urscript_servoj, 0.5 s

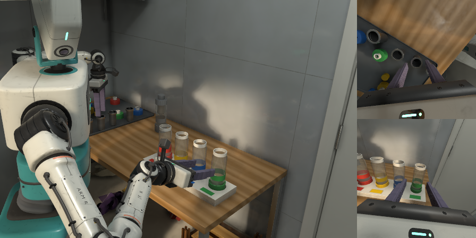R joints 37 54 -68 133 -6 -43 -115, 488 -64 979, 79 53 -31, 56 -83 0, 68. L joints 88 127 -90 118 -90 88 -27, 173 570 948, 0 0 -100, -31 -95 0, 60. Torso joints 384. Camera 187 -981 1547, 21 90 -38, 98 -22 4
servoj([0.6450, 0.9436, -1.1785, 2.3188, -0.1059, -0.7432, -2.0136]) # right
rq_move(120) # right
servoj([1.5434, 2.2170, -1.5675, 2.0542, -1.5666, 1.5443, -0.4736]) # left
rq_move(135) # left
set_torso([0.384])

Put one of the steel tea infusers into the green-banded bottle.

servoj([1.5328, 2.2141, -1.6300, 2.0523, -1.5936, 1.4772, -0.4721]) # left
